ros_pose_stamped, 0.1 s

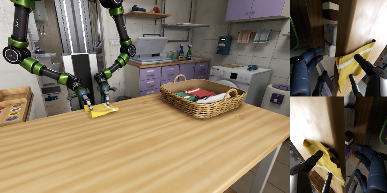R 338 -53 865, 60 19 -77, -79 0 -62, 79, tips 0 -49 145, 12 48 147, -12 48 147. L 328 48 865, 61 -15 -78, 79 0 62, 79, tips 0 49 145, 12 -48 147, -12 -47 147. Base. Camera 1187 -195 1263, -79 49 -36, 53 85 0
right_pose: {position: {x: 0.3382, y: -0.0534, z: 0.8651}, orientation: {x: -0.686, y: 0.645, z: -0.165, w: 0.294}}
right_gripper: {position: 0.0794}
right_thumb: {thumb_x: 0.0000, thumb_y: -0.0489, thumb_z: 0.1454}
right_index: {index_x: 0.0115, index_y: 0.0476, index_z: 0.1466}
right_middle: {middle_x: -0.0115, middle_y: 0.0477, middle_z: 0.1467}
left_pose: {position: {x: 0.3275, y: 0.0485, z: 0.8651}, orientation: {x: 0.684, y: 0.649, z: 0.178, w: 0.282}}
left_gripper: {position: 0.0792}
left_thumb: {thumb_x: 0.0000, thumb_y: 0.0489, thumb_z: 0.1453}
left_index: {index_x: 0.0115, index_y: -0.0476, index_z: 0.1467}
left_middle: {middle_x: -0.0115, middle_y: -0.0472, middle_z: 0.1469}
base: {forward: 0.0000, left: 0.0000, turn_left: 0.000}

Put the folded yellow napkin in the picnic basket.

right_pose: {position: {x: 0.3376, y: -0.0536, z: 0.8612}, orientation: {x: -0.682, y: 0.634, z: -0.188, w: 0.311}}
right_gripper: {position: 0.0642}
right_thumb: {thumb_x: 0.0000, thumb_y: -0.0439, thumb_z: 0.1454}
right_index: {index_x: 0.0115, index_y: 0.0480, index_z: 0.1468}
left_pose: {position: {x: 0.3269, y: 0.0484, z: 0.8613}, orientation: {x: 0.679, y: 0.640, z: 0.200, w: 0.300}}
left_gripper: {position: 0.0754}
left_thumb: {thumb_x: 0.0000, thumb_y: 0.0458, thumb_z: 0.1455}
left_index: {index_x: 0.0115, index_y: -0.0473, index_z: 0.1467}
left_middle: {middle_x: -0.0115, middle_y: -0.0471, middle_z: 0.1470}
base: {forward: -0.0001, left: 0.0000, turn_left: 0.000}
